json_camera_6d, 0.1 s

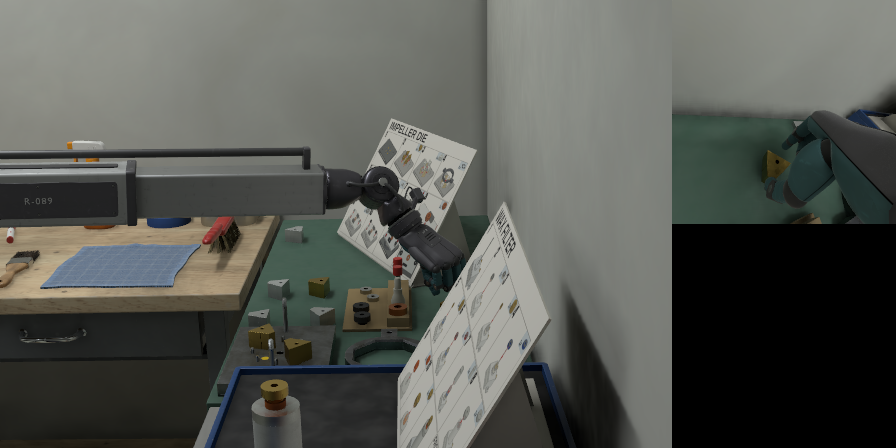R 206 123 1756, 20 89 42, 74 14 -65, 25, tips 15 17 122, 15 79 123, 7 36 87, -9 32 79, -19 32 71. Base. Camera 1573, -4 -96 -28
{"arm": {"position": [0.206, 0.123, 1.756], "rotation": [0.638, -0.441, 0.631, 0.744, 0.145, -0.652], "gripper": 0.025, "thumb": [0.015, 0.017, 0.122], "index": [0.015, 0.079, 0.123], "middle": [0.007, 0.036, 0.087], "ring": [-0.009, 0.032, 0.079], "little": [-0.019, 0.032, 0.071]}, "base": [0.000, 0.000, 0.000]}

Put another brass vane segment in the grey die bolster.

{"arm": {"position": [0.205, 0.126, 1.757], "rotation": [0.640, -0.437, 0.632, 0.745, 0.149, -0.651], "gripper": 0.026, "thumb": [0.015, 0.017, 0.122], "index": [0.015, 0.079, 0.123], "middle": [0.007, 0.036, 0.087], "ring": [-0.009, 0.032, 0.078], "little": [-0.018, 0.033, 0.070]}, "base": [0.000, 0.000, 0.000]}
